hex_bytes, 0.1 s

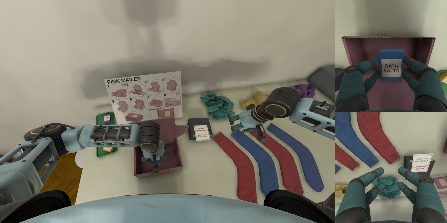R 319 478 255, 0 98 17, -100 0 1, 28, tips 19 -22 131, 19 22 131, -19 22 131, -19 -22 131. L -56 566 155, 0 100 0, -99 0 -17, 43, tips 19 30 131, 19 -29 131, -19 -29 131, -19 30 131. Base. Head 0 54. Camera 1464, 0 81 58, 100 0 0

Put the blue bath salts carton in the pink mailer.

800800800800800800BF98008008008008008008008008008008008007FF7FB8C1800800800BF5800800800800800800800800800800800800800800800800800
